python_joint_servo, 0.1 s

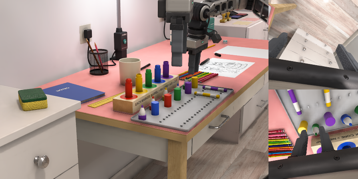R joints 126 64 -122 122 -82 84 -104, 374 -278 832, 6 -6 -100, 38 93 -3, 26. L joints -15 130 34 98 131 -97 28, 376 321 1022, 0 0 -100, 0 100 0, 110. Torso joints 241. Base. Camera 306 1178 1212, 18 -94 -30, -98 -19 -1
right.servo_j([2.192, 1.126, -2.124, 2.137, -1.428, 1.461, -1.823])
right.gripper.move(0.026)
left.servo_j([-0.262, 2.272, 0.602, 1.710, 2.279, -1.687, 0.491])
left.gripper.move(0.110)
torso.move(0.241)
base.move(0.000, 0.000, 0.000)

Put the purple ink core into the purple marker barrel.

right.servo_j([2.161, 1.163, -2.130, 2.065, -1.298, 1.515, -1.957])
